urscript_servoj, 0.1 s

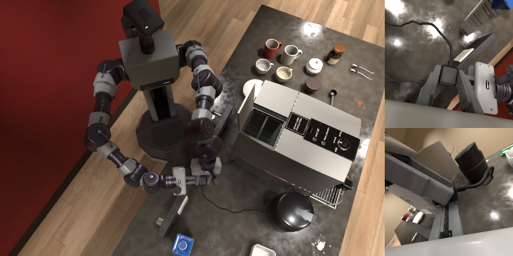R joints 99 20 -121 66 27 32 -47, 693 84 203, 19 97 -12, 88 -23 -42, 4. L joints 122 -1 -122 37 -72 42 -55, 708 63 225, 31 -20 -93, -18 -97 15, 35. Torso joints 670. Camera 905 -29 1268, -39 11 -91, 29 96 -1
servoj([1.7335, 0.3458, -2.1178, 1.1451, 0.4628, 0.5557, -0.8148]) # right
rq_move(246) # right
servoj([2.1235, -0.0121, -2.1228, 0.6391, -1.2512, 0.7354, -0.9572]) # left
rq_move(169) # left
set_torso([0.670])

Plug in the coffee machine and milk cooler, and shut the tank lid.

servoj([1.7322, 0.3457, -2.1161, 1.1431, 0.4627, 0.5583, -0.8124]) # right
rq_move(255) # right
servoj([2.1253, -0.0132, -2.1249, 0.6374, -1.2507, 0.7391, -0.9588]) # left
rq_move(206) # left
